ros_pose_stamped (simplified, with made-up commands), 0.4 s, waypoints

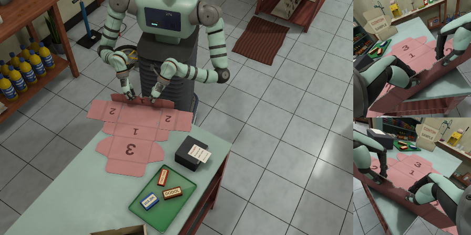R 441 -68 867, -7 40 -91, 99 9 -4, 0, tips 13 34 104, 18 43 105, 2 43 105. L 436 17 867, -1 -41 -91, -100 -3 3, 0, tips 14 -30 104, 18 -43 106, 2 -43 105. Base. Camera 1463 382 2180, -58 -13 -80, -23 97 2
right_pose: {position: {x: 0.4413, y: -0.0678, z: 0.8674}, orientation: {x: -0.661, y: -0.721, z: -0.128, w: 0.166}}
right_gripper: {position: 0.0000}
right_thumb: {thumb_x: 0.0130, thumb_y: 0.0340, thumb_z: 0.1041}
right_index: {index_x: 0.0177, index_y: 0.0430, index_z: 0.1048}
right_middle: {middle_x: 0.0023, middle_y: 0.0431, middle_z: 0.1052}
left_pose: {position: {x: 0.4363, y: 0.0169, z: 0.8669}, orientation: {x: 0.705, y: -0.677, z: 0.142, w: 0.156}}
left_gripper: {position: 0.0000}
left_thumb: {thumb_x: 0.0138, thumb_y: -0.0302, thumb_z: 0.1044}
left_index: {index_x: 0.0177, index_y: -0.0426, index_z: 0.1056}
left_middle: {middle_x: 0.0021, middle_y: -0.0428, middle_z: 0.1053}
base: {forward: 0.0000, left: 0.0000, turn_left: 0.000}

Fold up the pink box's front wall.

right_pose: {position: {x: 0.4417, y: -0.0683, z: 0.8611}, orientation: {x: -0.663, y: -0.719, z: -0.126, w: 0.166}}
right_thumb: {thumb_x: 0.0174, thumb_y: 0.0666, thumb_z: 0.0847}
right_index: {index_x: 0.0161, index_y: 0.0218, index_z: 0.0928}
right_middle: {middle_x: 0.0044, middle_y: 0.0316, middle_z: 0.0986}
left_pose: {position: {x: 0.4366, y: 0.0165, z: 0.8927}, orientation: {x: 0.703, y: -0.679, z: 0.141, w: 0.157}}
left_gripper: {position: 0.0212}
left_thumb: {thumb_x: 0.0127, thumb_y: -0.0195, thumb_z: 0.1037}
left_index: {index_x: 0.0176, index_y: -0.0594, index_z: 0.1048}
left_middle: {middle_x: 0.0021, middle_y: -0.0571, middle_z: 0.1047}
base: {forward: -0.0001, left: 0.0000, turn_left: 0.000}
